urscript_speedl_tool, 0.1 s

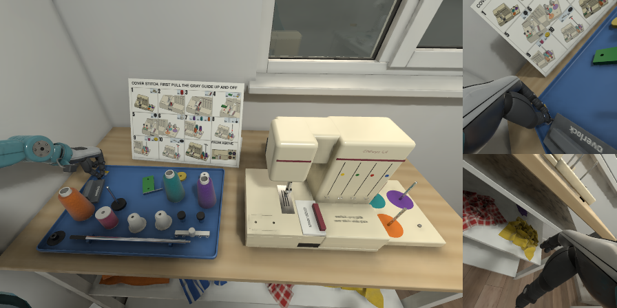R 432 656 21, 0 100 0, 38 0 93, 96, tips 15 -12 123, 21 106 124, 4 106 125. L -457 505 467, 0 100 1, -21 0 -98, 0, tips 14 -38 124, 18 -49 125, 6 -44 69. Base. Head 22 42. Camera 1333, 0 67 75, 100 0 0

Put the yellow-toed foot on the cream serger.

speedl(in_tool([0.000, 0.000, 0.000, 0.00, 0.00, 0.00]), a=5) # right
rq_move(0) # right
set_thumb([0.000, 0.000, 0.000]) # right
set_index([0.000, 0.000, 0.000]) # right
set_middle([0.000, 0.000, 0.000]) # right
speedl(in_tool([0.045, -0.031, -0.001, 0.00, 0.00, 0.00]), a=5) # left
rq_move(254) # left
set_thumb([-0.001, -0.014, -0.010]) # left
set_index([-0.001, 0.014, -0.009]) # left
set_middle([0.000, 0.000, -0.010]) # left
set_base([0.000, 0.000, 0.00])
set_head([0.00, 0.00])
